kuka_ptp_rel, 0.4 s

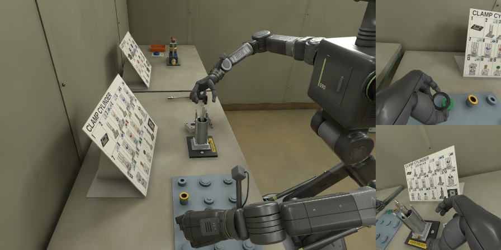R joints 83 68 -97 106 122 -13 26, 510 -180 144, 0 85 -53, 100 0 0, 60, tips 15 9 125, 23 84 126, 6 84 125, -10 40 66, -21 39 59. L joints 74 59 -85 63 129 -33 1, 624 369 71, 11 -66 -74, -99 -16 1, 26, tips 15 -18 124, 15 -73 126, 7 -43 73, -10 -41 65, -21 -39 58. Torso joints 272. Base. Camera 682 778 614, -9 -85 -53, -100 9 2

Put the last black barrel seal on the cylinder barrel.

R: PTP_REL {A1 -0.08, A2 -0.09, A3 0.04, A4 -0.12, A5 0.08, A6 -0.02, A7 -0.08}
R: GRIP(60.1)
L: PTP_REL {A1 12.82, A2 1.27, A3 -13.15, A4 18.51, A5 -21.70, A6 8.08, A7 31.56}
L: GRIP(22.7)
L: SET_thumb({thumb_x 0.1, thumb_y -1.4, thumb_z 0.1})
L: SET_index({index_x 0.0, index_y 1.4, index_z 0.1})
